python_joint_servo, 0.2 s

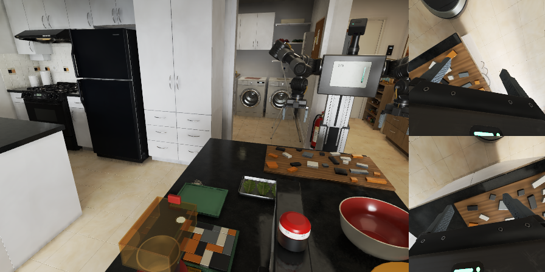R joints 114 32 -130 101 -60 15 156, 539 -289 1093, 0 0 -100, 0 100 0, 110. L joints 109 18 -120 87 -67 20 125, 578 188 1112, -2 1 -100, 55 84 0, 110. Torso joints 880. Base. Camera 1963 -229 1496, -85 -39 -36, -42 91 0
right.servo_j([1.984, 0.556, -2.269, 1.759, -1.047, 0.258, 2.720])
right.gripper.move(0.110)
left.servo_j([1.902, 0.316, -2.099, 1.520, -1.178, 0.347, 2.177])
left.gripper.move(0.110)
torso.move(0.880)
base.move(0.000, 0.000, 0.000)

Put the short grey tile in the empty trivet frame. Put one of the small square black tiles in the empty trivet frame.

right.servo_j([1.984, 0.556, -2.269, 1.759, -1.048, 0.259, 2.720])
left.servo_j([1.827, 0.364, -2.074, 1.598, -1.169, 0.241, 1.857])
